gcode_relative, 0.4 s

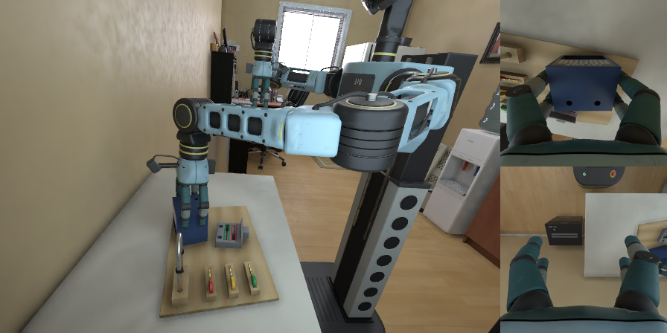R 392 -129 286, 0 0 -100, 0 100 0, 112, tips 19 -66 131, 19 66 131, -19 66 131, -19 -66 131. L 566 255 78, 6 2 -100, 33 -94 0, 80, tips 19 47 131, 19 -48 131, -19 -48 132, -19 48 132. Base. Camera 479 715 394, -9 -92 -39, -99 5 9

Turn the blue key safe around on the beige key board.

T2 G91 G1 X-0.4 Y-1.3 Z11.3 A0.0 B0.0 C9.2 S64.7
